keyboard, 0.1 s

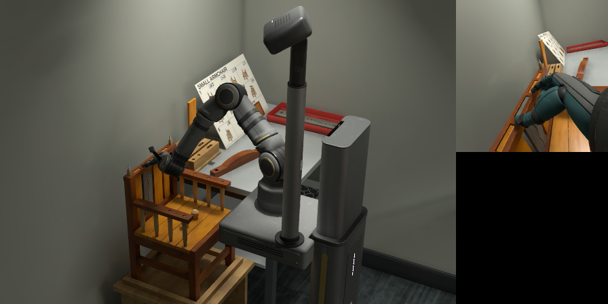R -280 1300 2346, -77 47 43, 49 0 87, 38, tips 13 5 105, 12 74 105, 5 37 62. Base. Camera 1782, 0 47 88, 100 0 0

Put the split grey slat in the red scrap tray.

> d6 f8 s3 e1 l1 x1 index 0 -1 0
